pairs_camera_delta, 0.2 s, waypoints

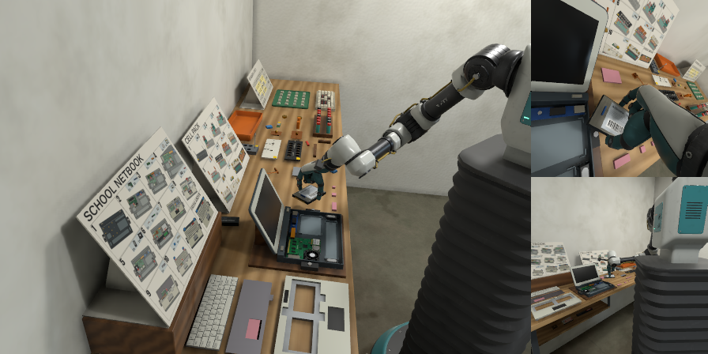R 150 50 1387, -4 86 50, -71 -37 59, 44, tips 15 7 125, 15 86 126, 6 44 63, -10 42 56, -22 41 51. Base. Camera 810, 3 -87 -50

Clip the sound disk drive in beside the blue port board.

position x=+0 y=+26 z=-46 rotation rx=+0.6 ry=-16.0 rz=-9.2 grip=-15 thumb thumb_x=+1 thumb_y=+17 thumb_z=-1 index index_x=+1 index_y=-16 index_z=-1 middle middle_x=+0 middle_y=+0 middle_z=+0 ring ring_x=+0 ring_y=+0 ring_z=+0 little little_x=+0 little_y=+0 little_z=+0 | base forward=+0 left=+0 turn_left=+0.0
